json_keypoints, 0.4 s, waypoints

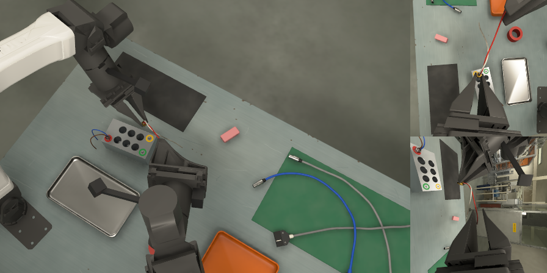R 345 82 204, 79 51 -34, 28 19 94, 17. L 375 168 146, -6 -52 -85, -99 11 0, 10. Camera 198 -151 962, 27 23 -94, 64 -77 0
{"right": {"points": [250.2, 20.0, 244.7, 339.9, 78.1, 187.0, 350.1, 85.2, 221.9]}, "left": {"points": [381.5, 231.4, 248.3, 359.7, 170.1, 146.4, 389.8, 166.9, 146.3]}}

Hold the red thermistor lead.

{"right": {"points": [253.7, 17.7, 241.3, 345.8, 77.6, 192.1, 351.2, 81.6, 211.0]}, "left": {"points": [381.5, 231.4, 248.3, 361.4, 169.9, 146.4, 388.1, 167.0, 146.4]}}
